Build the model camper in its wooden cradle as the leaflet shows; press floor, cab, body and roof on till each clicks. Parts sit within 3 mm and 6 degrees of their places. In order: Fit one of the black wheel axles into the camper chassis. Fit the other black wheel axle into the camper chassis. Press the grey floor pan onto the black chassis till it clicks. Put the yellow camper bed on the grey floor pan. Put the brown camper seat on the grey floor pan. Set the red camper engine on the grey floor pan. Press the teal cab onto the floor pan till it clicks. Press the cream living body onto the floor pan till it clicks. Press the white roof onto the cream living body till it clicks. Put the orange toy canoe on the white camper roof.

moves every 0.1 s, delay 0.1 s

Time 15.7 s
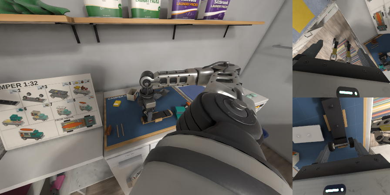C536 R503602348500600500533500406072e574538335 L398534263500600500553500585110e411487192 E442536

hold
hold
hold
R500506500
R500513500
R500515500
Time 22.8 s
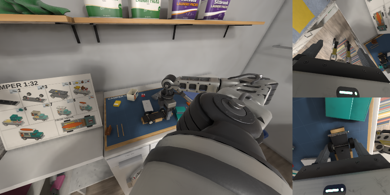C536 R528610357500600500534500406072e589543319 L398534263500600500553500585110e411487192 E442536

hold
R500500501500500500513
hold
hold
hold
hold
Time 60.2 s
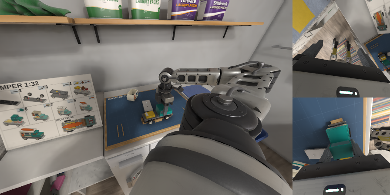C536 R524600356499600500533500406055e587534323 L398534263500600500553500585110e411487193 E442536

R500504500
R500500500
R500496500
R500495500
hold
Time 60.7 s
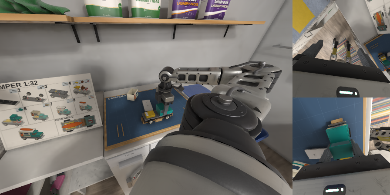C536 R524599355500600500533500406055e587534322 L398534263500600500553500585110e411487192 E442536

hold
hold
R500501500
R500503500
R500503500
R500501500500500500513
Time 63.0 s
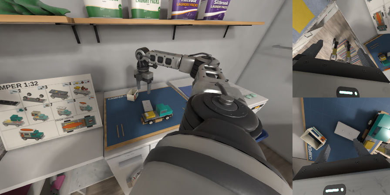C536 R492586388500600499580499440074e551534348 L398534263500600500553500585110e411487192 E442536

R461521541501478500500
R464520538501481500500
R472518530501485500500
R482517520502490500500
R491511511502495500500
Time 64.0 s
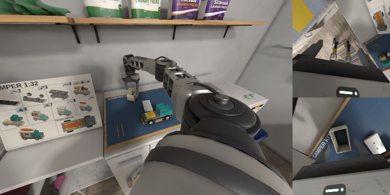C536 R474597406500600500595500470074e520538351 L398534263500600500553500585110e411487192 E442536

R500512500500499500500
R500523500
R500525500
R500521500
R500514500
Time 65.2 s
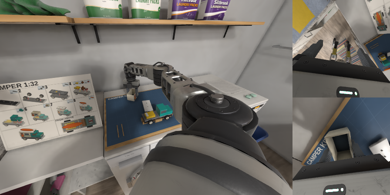C536 R474608406500600500596500472055e519543351 L398534263500600500553500585110e411487192 E442536

R510485479500510500500
R517482468500515501500e550485501
R521483459499519500500
R524484453499521500500
R524485452499522500500
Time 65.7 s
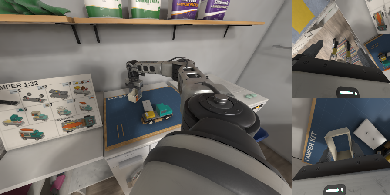C536 R483600388500600501583500445055e544537350 L398534263500600500553500585110e411487192 E442536

R524485453499522500500
R524485453499522500500
R524486452499522500500
R524487452499522500500
R523490455499521500500
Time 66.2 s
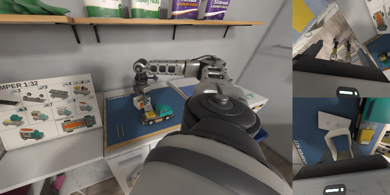C536 R496592362500600500554501416055e566534341 L398534263500600500553500585110e411487192 E442536

R520494460499519499500
R515501471500514499500
R509506482500509500500
R504505492
R501502498
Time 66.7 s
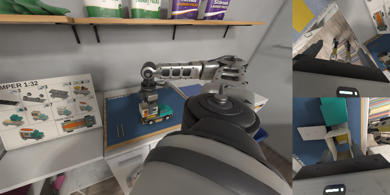C536 R503592348500600500534500406055e574533335 L398534263500600500553500585110e411487192 E442536

hold
hold
R506501502
R510503503
R508509502
R503515501
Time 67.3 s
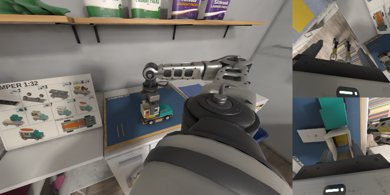C536 R506594349500600500534500406055e576532333 L398534263500600500553500585110e411487192 E442536

R500514500
R499510500
hold
R500502500
hold
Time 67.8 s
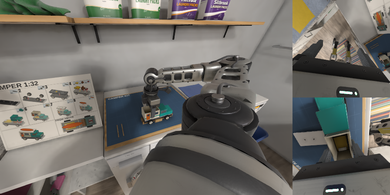C536 R506599349500600500534500406055e576532334 L398534263500600500553500585110e411487192 E442536

hold
R500506500
R500509500
R500513500
R500516500
R500516500
R500515500
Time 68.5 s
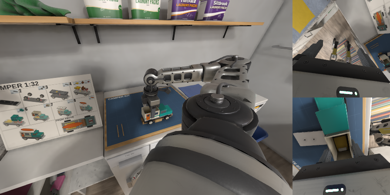C536 R506599350500600501534501406055e575532335 L398534263500600500553500585110e411488193 E442536

R500510500
R501504500
R500500500
R500496500e501503500
R500495500500500500500
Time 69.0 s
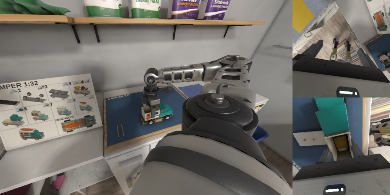C536 R506598349500600500534500406055e576532334 L398534263500600500553500585110e411487192 E442536

hold
hold
hold
R500501500
R500503500
R500503500
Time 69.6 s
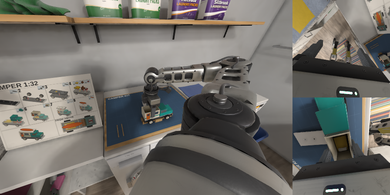C536 R506599349500600500534500406055e576533334 L398534263500600500553500585110e411487192 E442536

R500501500500500500513
hold
hold
hold
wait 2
R500485500500500500506
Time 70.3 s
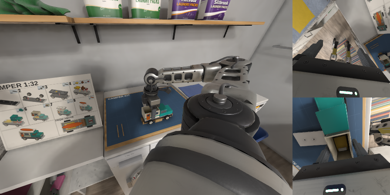C536 R506599349500600500534500406068e576533334 L398534263500600500553500585110e411487192 E442536

R500467500500501500500
R500455502500503500500
R499452505500508499500
R498467513500521499500
R497489522500534500500
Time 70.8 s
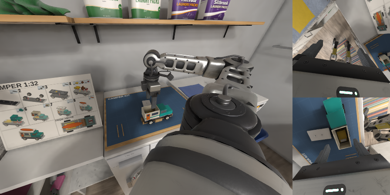C536 R506578352500600500518500402074e575533335 L398534263500600500553500585110e411487192 E442536

R497508526500540500500
R496519526500540500500
R496524526500540500500
R496525526500540500500
R497526526500540500500
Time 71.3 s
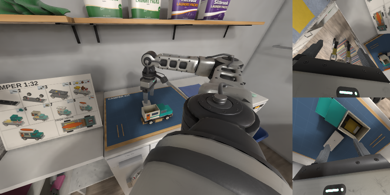C536 R504587366500600499445500417074e570533338 L398534263500600500553500585110e411487192 E442536

R496526526501540500500
R496526525501540500500
R497526524501537500500
R498523519501529500500
R499519512500520500500
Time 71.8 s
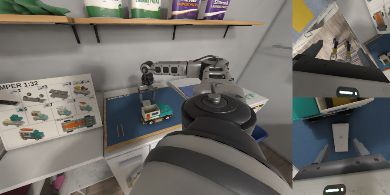C536 R502602379500600500404500472074e563535343 L398534263500600500553500585110e411487192 E442536

R499511506500510500500
hold
hold
hold
hold
R500507500
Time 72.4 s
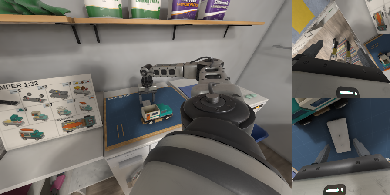C536 R502604381500600500402500480074e562535343 L398534263500600500553500585110e411487192 E442536

R500513500
R500514500
R500512500
R500507500
R500503500501500501472
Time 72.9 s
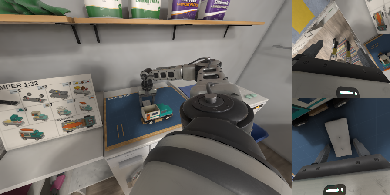C536 R502610381500600500402500480074e561536344 L398534263500600500553500585110e411487192 E442536

hold
R500501500500500500500
hold
hold
hold
R500485500
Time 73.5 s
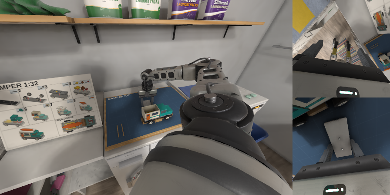C536 R502611381500600500402500480055e561536344 L398534263500600500553500585110e411487192 E442536

R500469499500499500500
R500456497500493500500
R501451493500486500500
R501457488499476500500
R502468484499466499500
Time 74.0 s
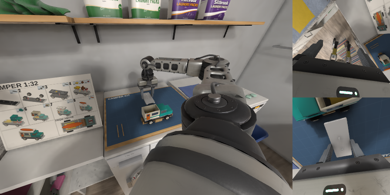C536 R502587377500600500412500453055e565533342 L398534263500600500553500585110e411487192 E442536

R502480483500462499500
R502489482500462500500
R502496482499462500500
R502500482499461500500
R502501482500461500500
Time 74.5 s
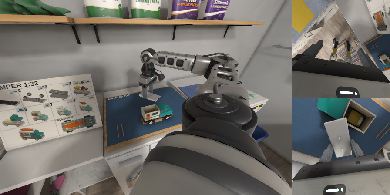C536 R503583368500600500460500408055e569532339 L398534263500600500553500585110e411487192 E442536

R502501482500462500500
R502502483500463500500e507500496
R502504484500464500500e506502496
R502506487500472500500
R501507490499481500500
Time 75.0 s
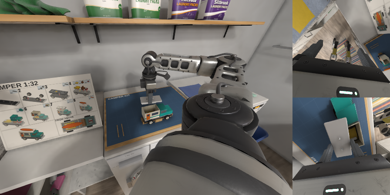C536 R504585359500600501525501403055e573532336 L398534263500600500553500585110e411487192 E442536

R500505495499490500500
hold
hold
hold
R505500488
R509500477
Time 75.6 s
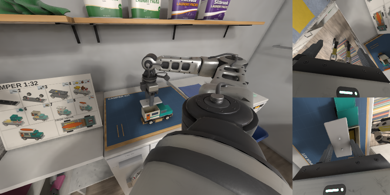C536 R505586357500600500533500406055e574531335 L398534263500600500553500585110e411487192 E442536

R507501479
R504502488
R502504496
R500505499
R500507500
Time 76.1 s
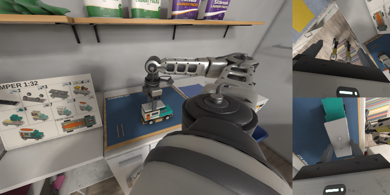C536 R507588349500600500533500406055e577530332 L398534263500600500553500585110e411487192 E442536

R500508500
R500506500
hold
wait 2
R500506500
R500509500
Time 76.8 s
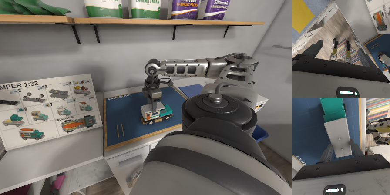C536 R507589350500600500533500406055e577530333 L398534263500600500553500585110e411487192 E442536

R500513500
R500515500
R500515500
hold
R501510500
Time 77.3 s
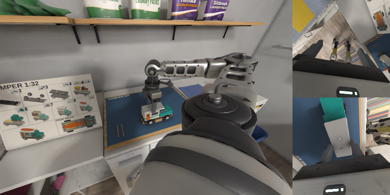C536 R507590350500600500533501406055e577530333 L398534263500600500553500585110e411487193 E442536

R501504500
R500500500500499499500
R500496500
R500495500
hold
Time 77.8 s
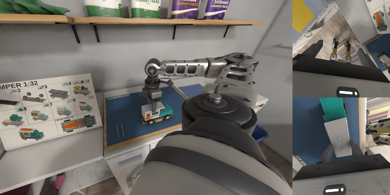C536 R507589349500600500534500406055e577530332 L398534263500600500553500585110e411487192 E442536

hold
hold
R500501500
R500503500
R500503500500500500500
R500501500500500500513
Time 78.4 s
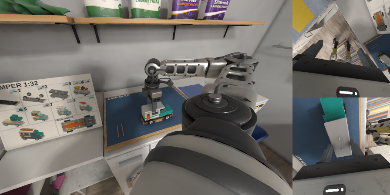C536 R507589349500600500534500406055e577530332 L398534263500600500553500585110e411487192 E442536

hold
hold
hold
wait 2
R504487501500503500500
R511475504500507500500e508503493
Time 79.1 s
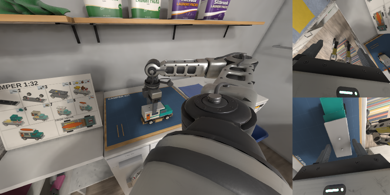C536 R508587350500600500532500405068e578530332 L398534263500600500553500585110e411487192 E442536

R527480511500517500500e518499482
R543493517500527500491e527496471
R551505520500532500500
R552512520500532500488
R551516520500532500500
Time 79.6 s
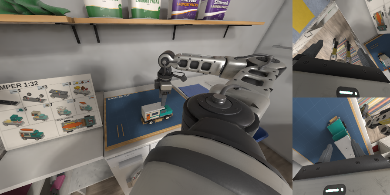C536 R527584357500600500490500400050e590528318 L398534263500600500553500585110e411487192 E442536

R550518520500532500491e512498479
R550520520500532499500e511501481
R550521520500531500500e507500486
R550521520500531500500e505501490
R548520519501531499500e503502494
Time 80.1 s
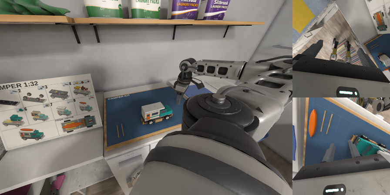C536 R556594368499600499435499424042e595527309 L398534262500600500553500585110e411487192 E442536

R545520518501529499500e501504499
R541520516500526500500e500506501
R531518513500520500500
R520514508500513499500
R509507504501506499500
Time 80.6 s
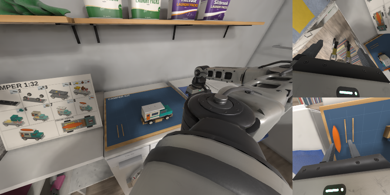C536 R578606377500600499406500465042e594531310 L398535263500600500553500585110e411487192 E442536

hold
R500500500
hold
R500502500
R500511500
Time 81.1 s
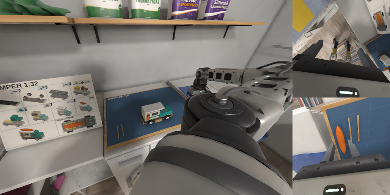C536 R579607377500600500406500466042e594531310 L398535263500600500553500585110e411487192 E442536

R499519500
R499515500
R500506500500500500477
hold
R500500500
